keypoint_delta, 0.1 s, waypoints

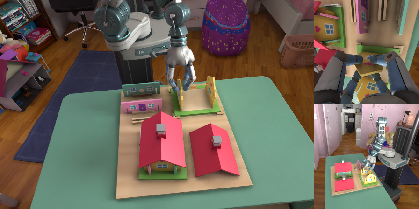R 63 568 571, 4 93 -37, 66 25 71, 31, tips 0 -25 157, 25 0 157, 0 25 158, -25 0 157. Camera 683, -4 77 64, 100 5 0

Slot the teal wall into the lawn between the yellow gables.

R500489499503504505497500499t500499500i499500500m500500500r500500500
